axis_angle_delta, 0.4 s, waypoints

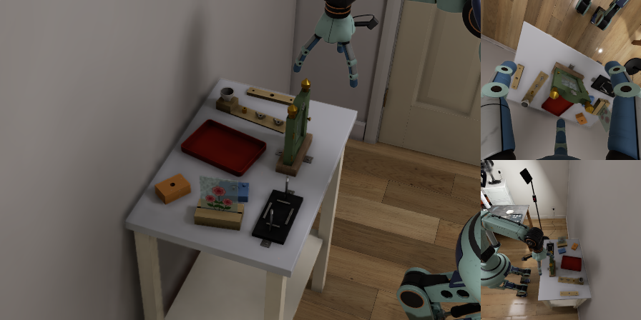R 446 -101 263, 1 0 -100, 0 100 0, 142, tips 0 -82 147, 71 41 147, -71 41 147. Base. Camera 75 1356 1315, 28 -68 -68, -92 -40 1

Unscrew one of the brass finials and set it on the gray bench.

position: 0.4 0.0 -0.2; rotation: 0.02 1.00 0.01 0.3
base: 3.6 0.0 0.1
